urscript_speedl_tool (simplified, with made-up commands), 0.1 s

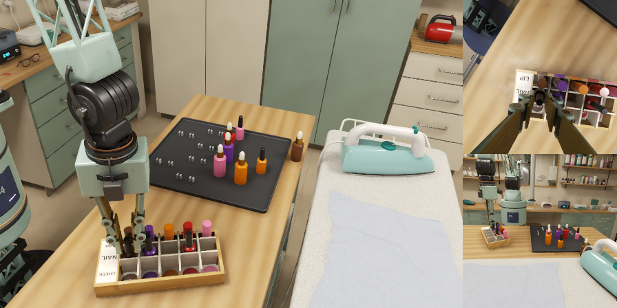R -195 638 559, 0 100 0, 99 0 16, 23. Camera 729, 2 58 81, 100 -4 0

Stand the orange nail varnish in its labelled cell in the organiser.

speedl(in_tool([-0.001, 0.000, -0.034, 0.00, 0.00, 0.00]), a=5)
rq_move(222)
